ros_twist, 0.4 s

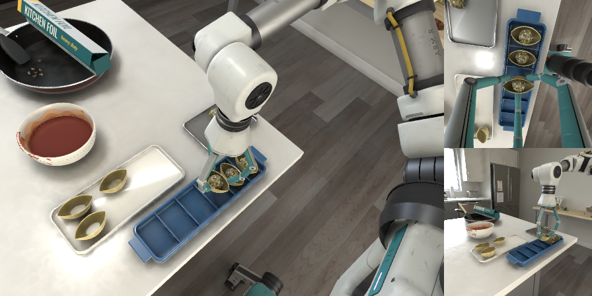R 384 -38 72, 0 0 -100, -88 47 0, 44, tips 0 -26 199, 24 15 199, -26 15 199. Base. Camera 235 261 656, 27 -51 -81, -77 -62 14

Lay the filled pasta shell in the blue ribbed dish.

twist: {linear: {x: 0.000, y: 0.000, z: 0.000}, angular: {x: 0.00, y: 0.00, z: -0.02}}
gripper: {position: 0.029}
thumb: {thumb_x: 0.000, thumb_y: 0.000, thumb_z: 0.000}
index: {index_x: 0.000, index_y: 0.000, index_z: 0.000}
middle: {middle_x: 0.000, middle_y: 0.000, middle_z: 0.000}
cmd_vel: {linear: {x: 0.000, y: 0.000}, angular: {z: 0.000}}
